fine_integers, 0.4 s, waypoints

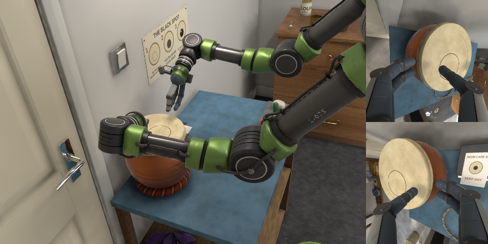R 701 -55 998, 17 46 -87, 15 -88 -44, 35, tips 0 -27 145, 12 25 146, -12 26 146. L 701 166 1003, 23 -45 -86, -3 -89 45, 45, tips 0 32 145, 12 -30 146, -12 -31 146. Base. Camera 165 861 1684, 39 -72 -58, -90 -42 -8
70135,-5521,99771,-26509,-1414,-2700,3497,0,-2663,14528,1151,2485,14621,-1151,2602,14597,70116,16581,100282,26487,301,3228,4503,0,3163,14524,1151,-3032,14649,-1152,-3067,14643,0,0,0

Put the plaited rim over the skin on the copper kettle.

61432,-12077,96456,-27706,1012,-2453,2084,0,-1545,14278,1152,1730,14520,-1151,1827,14496,70329,18018,101637,26683,71,2979,4482,0,3169,14520,1152,-3055,14648,-1152,-3013,14665,-2,-13,3
